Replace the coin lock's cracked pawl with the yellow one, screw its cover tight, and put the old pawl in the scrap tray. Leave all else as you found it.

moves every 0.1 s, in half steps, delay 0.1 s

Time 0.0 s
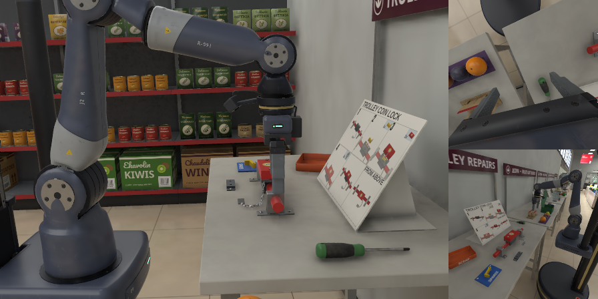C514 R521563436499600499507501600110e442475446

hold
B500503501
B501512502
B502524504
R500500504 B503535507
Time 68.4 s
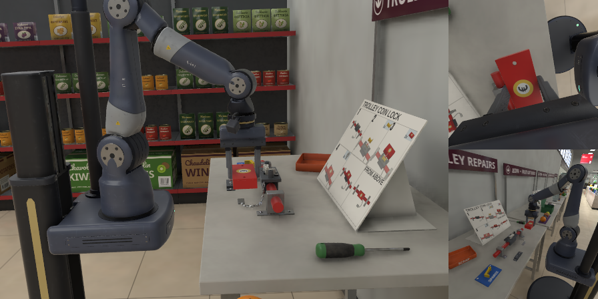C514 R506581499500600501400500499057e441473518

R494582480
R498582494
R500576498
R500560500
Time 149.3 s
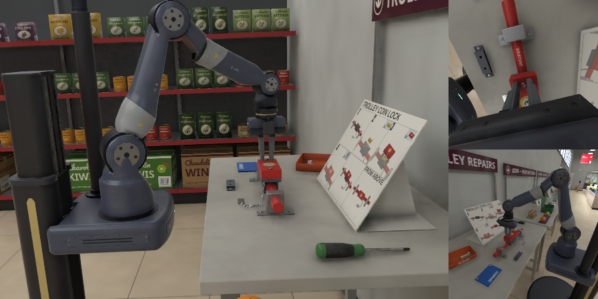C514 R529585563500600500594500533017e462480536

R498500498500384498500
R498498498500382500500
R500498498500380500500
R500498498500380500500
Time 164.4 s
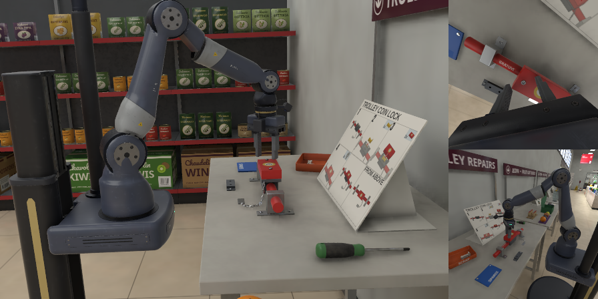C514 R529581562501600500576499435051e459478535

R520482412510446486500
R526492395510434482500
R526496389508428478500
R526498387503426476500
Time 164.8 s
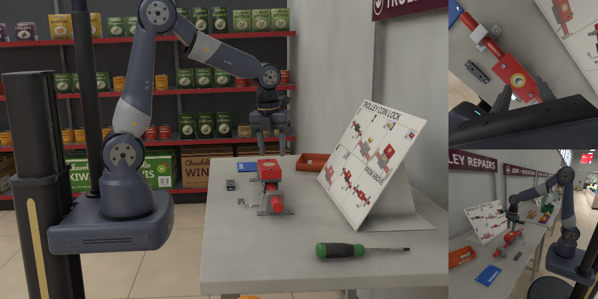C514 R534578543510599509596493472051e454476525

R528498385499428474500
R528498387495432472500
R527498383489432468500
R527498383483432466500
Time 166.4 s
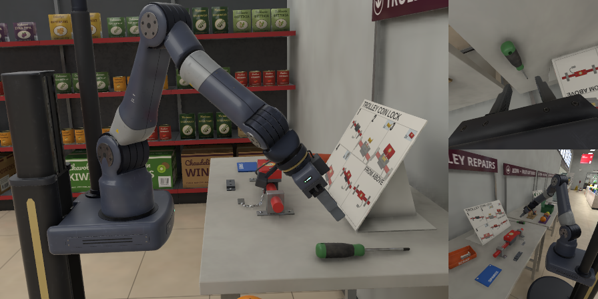C514 R554590452562579501498500600051e469488490

R498536502
hold
hold
R500498502
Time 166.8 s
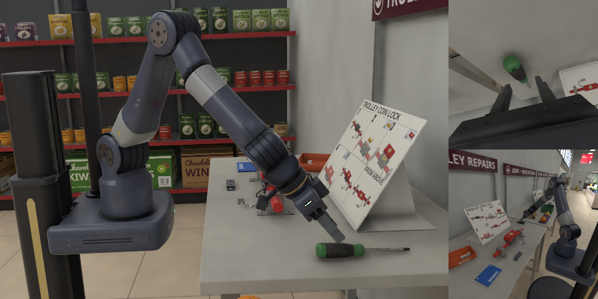C514 R554597452562579501498500600051e471490489

hold
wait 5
R498500502
hold
R500498502
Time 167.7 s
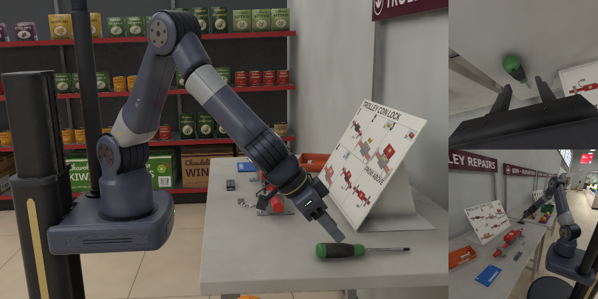C514 R554597452562579501498500600051e471490489

hold
hold
R502510494500492500500
R504520488500486500500
R504530488500490500500
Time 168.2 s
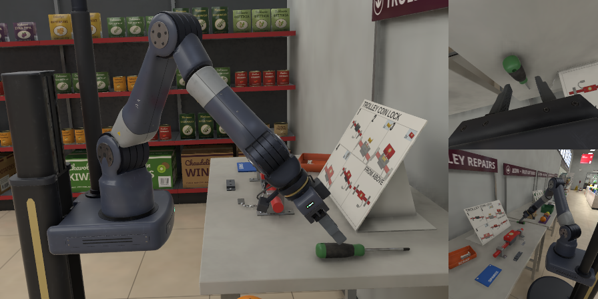C514 R555599451562579505493500600051e472492486

R502536494
R500534498500498500500
R498526500
R498514500
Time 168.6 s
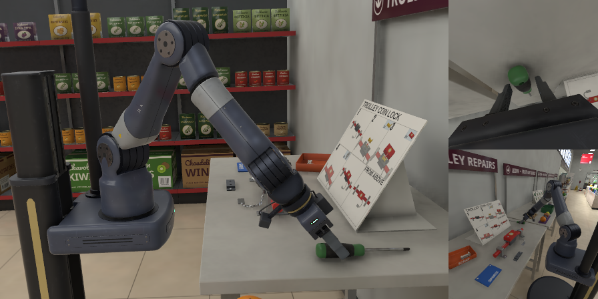C514 R555607450561579506491500600051e476496483

hold
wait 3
R500498500500500500460
R500498500500500500460
R498498502500500500460
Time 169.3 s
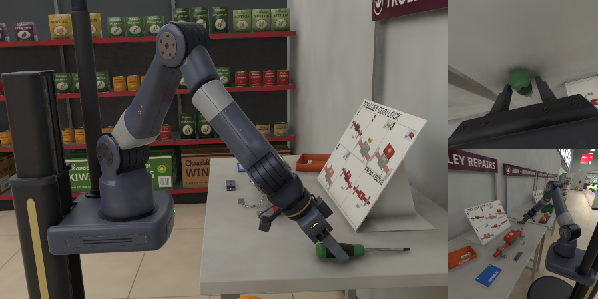C514 R555607450561579506491500600045e476497483

R498500502500500500460
hold
hold
hold
hold
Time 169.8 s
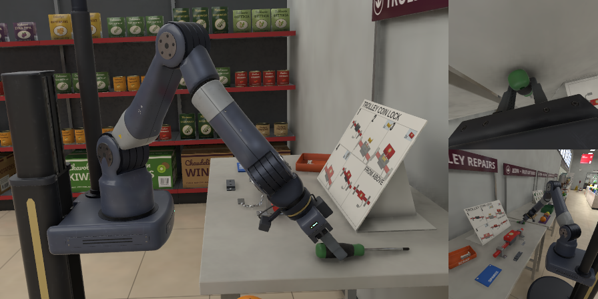C514 R555607450561579506491500600033e476497483

R500478500
R498454500498500500500
R492426502494492500500
R486410502488482500500
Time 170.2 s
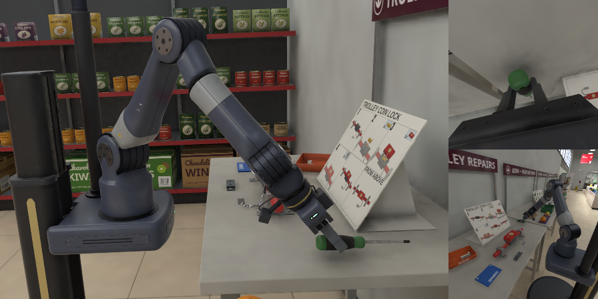C514 R554598450561579506488502599033e472492486

R476412503478468500500
R470428505468454501500
R470444509464444501500
R476458515462444503500
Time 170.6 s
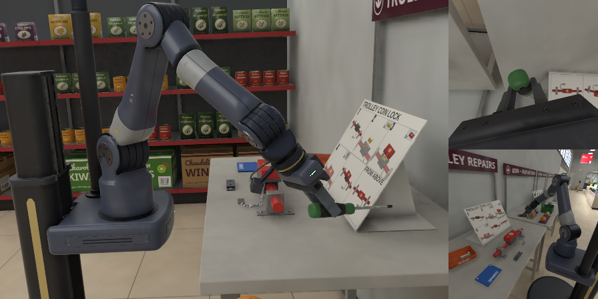C514 R549582451558581508457522588033e463485492

R484456520460444503500
R491456526462444501500
R495452534462444501500
R497450544462444501500
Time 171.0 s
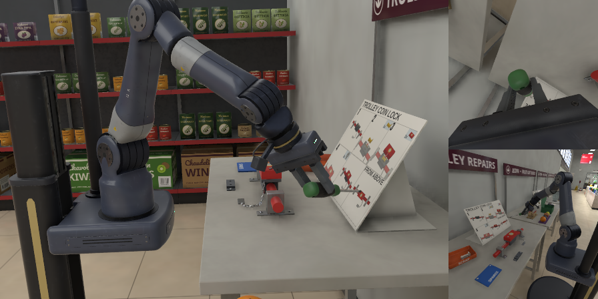C514 R547572457553585507425542551033e458480499

R499448556462446499500
R501446566460446497500
R502444578458446497500
R500446588458446497500
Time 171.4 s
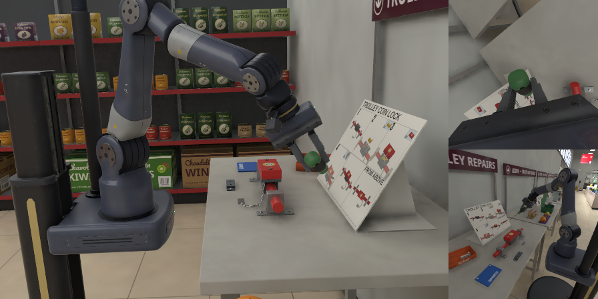C514 R547561471551586502414551502033e450476509

R496446598460446495500
R494448604462448493500
R491446616458446491500
R485450624458448489500
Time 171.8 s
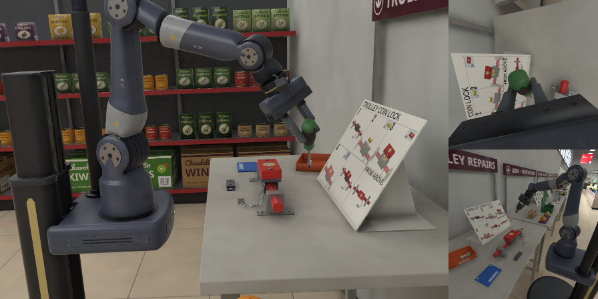C514 R547549494555583496426547452033e437472520

R479454632460448487500
R473458635462448487500
R467462639460448487500
R459466647460448487500
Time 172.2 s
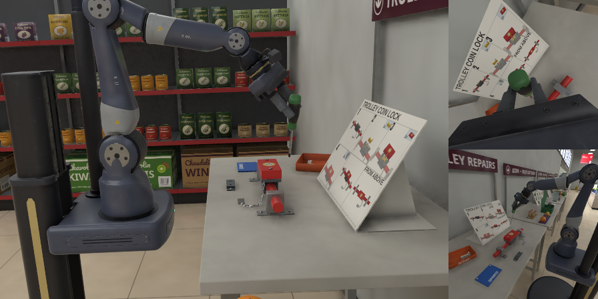C514 R542540524565576494456530415033e422472522

R453472649460448487500
R451482641462448487500
R458508613470458491500
R470532581478472494500
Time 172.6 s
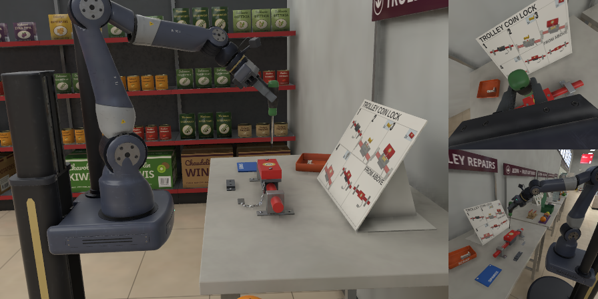C514 R532536554573568498492505400033e417473517

R483542544488484496500
R492538514
R498522502
hold
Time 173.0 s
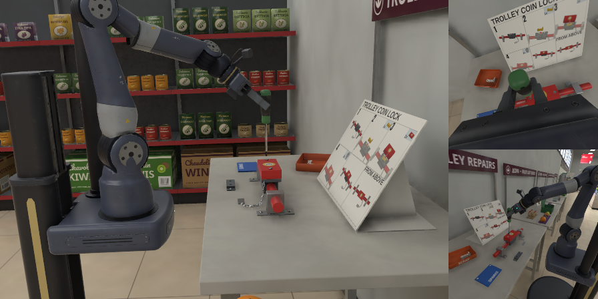C514 R530544561574567499500499400033e420472517

R500500498
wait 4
R500500498
R502500496
hold
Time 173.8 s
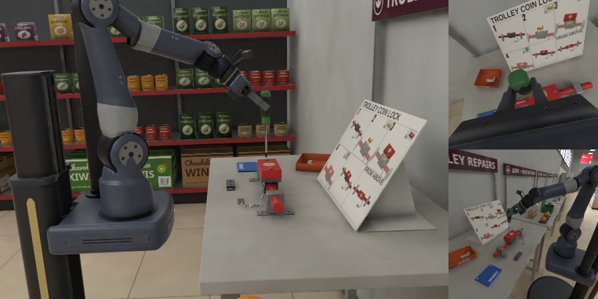C514 R530544560574567499499499400033e420472518

hold
hold
R500500500500498500500
R502502504
R502502506
